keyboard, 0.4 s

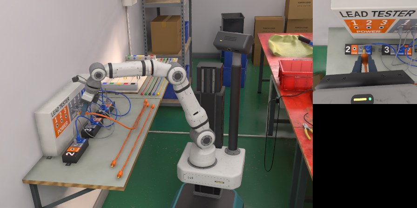R -387 689 1495, -42 91 4, 8 0 100, 17. Base. Camera 897, -2 41 91, 100 5 0

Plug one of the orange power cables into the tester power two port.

> a57 f43 w22 e3 x17
